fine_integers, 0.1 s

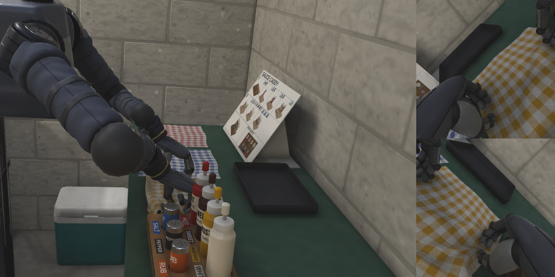R 423 -133 13, 7 2 -100, 98 20 7, 11, tips 17 38 122, 23 65 125, 6 64 125, -10 41 64, -21 40 57. L 428 65 14, 7 -2 -100, -98 19 -7, 18, tips 17 -34 123, 21 -70 126, 4 -65 126, -12 -66 121, -28 -68 110. Base. Camera 300 -1231 605, 15 93 -33, 99 -13 9
42330,-13337,1339,19611,23954,890,1124,1690,3798,12172,2344,6476,12506,646,6369,12473,-966,4115,6410,-2143,3955,5725,42807,6498,1421,-19733,23901,-915,1819,1674,-3406,12263,2134,-6957,12617,421,-6493,12563,-1242,-6634,12144,-2763,-6841,10963,0,0,0

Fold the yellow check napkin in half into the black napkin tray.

42186,-13476,885,19641,23977,771,2869,1391,2147,12572,2377,6663,12568,650,6532,12547,-965,4101,6573,-2133,3951,5853,42750,6639,831,-19749,23914,-779,3226,1372,-2016,12561,2132,-6794,12613,417,-6729,12613,-1242,-6622,12145,-2754,-6826,10963,-8,0,-3
